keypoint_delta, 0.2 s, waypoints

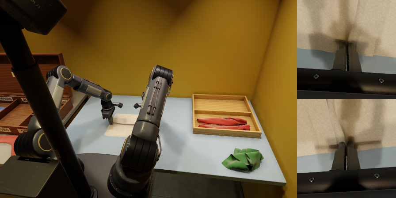R -41 841 940, 0 100 0, 17 0 99, 2. L -310 841 986, 0 100 0, -17 0 -99, 2. Base. Camera 1634, -4 56 83, 100 7 0

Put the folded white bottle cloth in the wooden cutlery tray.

R500490499499500496501500504 L500490499499500497500500506 B500500500
